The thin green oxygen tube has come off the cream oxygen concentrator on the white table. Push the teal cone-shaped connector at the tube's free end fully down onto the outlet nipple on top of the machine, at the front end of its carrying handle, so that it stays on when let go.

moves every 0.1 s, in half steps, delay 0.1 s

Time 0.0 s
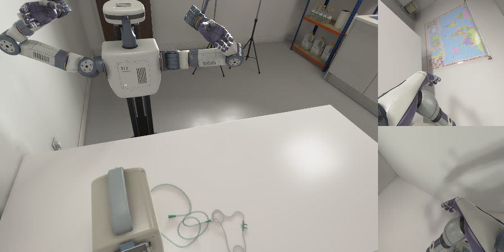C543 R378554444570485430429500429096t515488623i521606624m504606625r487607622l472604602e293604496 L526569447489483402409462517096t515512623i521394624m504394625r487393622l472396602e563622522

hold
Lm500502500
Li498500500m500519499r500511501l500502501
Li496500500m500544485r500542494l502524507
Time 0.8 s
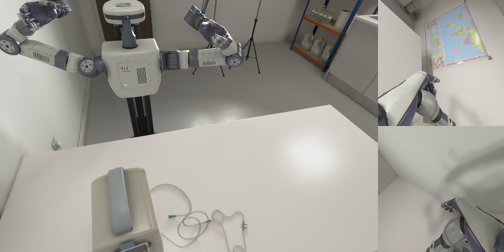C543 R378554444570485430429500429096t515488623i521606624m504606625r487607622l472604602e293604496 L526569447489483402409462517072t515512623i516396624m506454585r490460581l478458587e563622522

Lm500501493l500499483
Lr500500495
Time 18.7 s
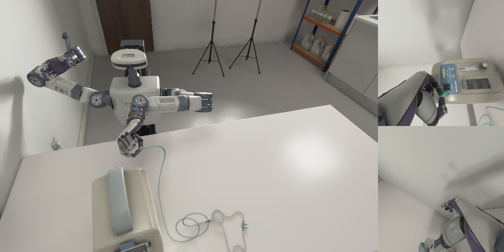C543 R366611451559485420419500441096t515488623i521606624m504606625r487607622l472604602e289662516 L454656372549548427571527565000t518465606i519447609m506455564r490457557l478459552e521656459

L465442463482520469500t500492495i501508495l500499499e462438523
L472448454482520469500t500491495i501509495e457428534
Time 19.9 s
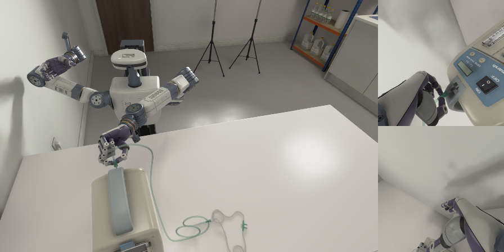C543 R366611451559485420419500441096t515488623i521606624m504606625r487607622l472604602e289662516 L446636349535500406594499535000t518465606i519447609m507455563r489457556l478458551e500632469

hold
hold
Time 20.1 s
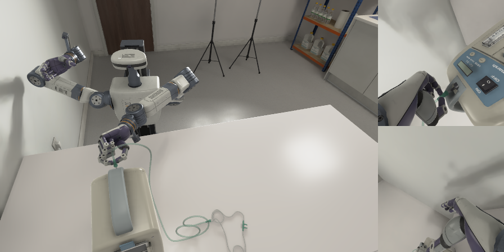C543 R365611451559485420419500441096t515488623i521606624m504606625r487607622l472604602e290662516 L446636349535500406594499535000t518465606i519447609m507455564r490457557l478459552e500632469

hold
hold
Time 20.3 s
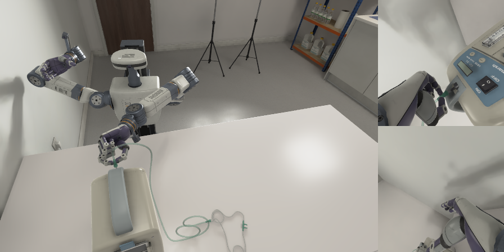C543 R365611451559485420419500441096t515488623i521606624m504606625r487607622l472604602e290662516 L446637349535500406594499535000t518465606i519447609m507455564r490457557l478459552e500632469

hold
hold
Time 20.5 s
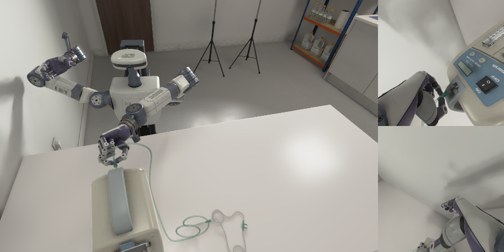C543 R365611451559485420419500441096t515488623i521606624m504606625r487607622l472604602e290662516 L446637349535500406594499535000t518465606i519446609m507455564r490457557l478459552e500632469

hold
L502504500
L502506498
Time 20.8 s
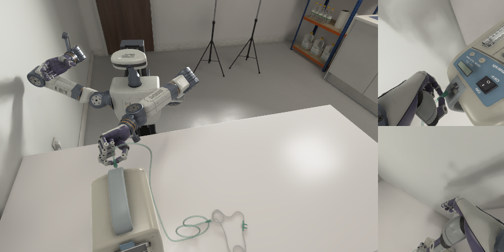C543 R365611451559485420419500441096t515488623i521606624m504606625r487607622l472604602e290662516 L446637349535500406594500535000t518465606i519446609m507455564r490457557l478459552e500632469

L502508498
L500508500
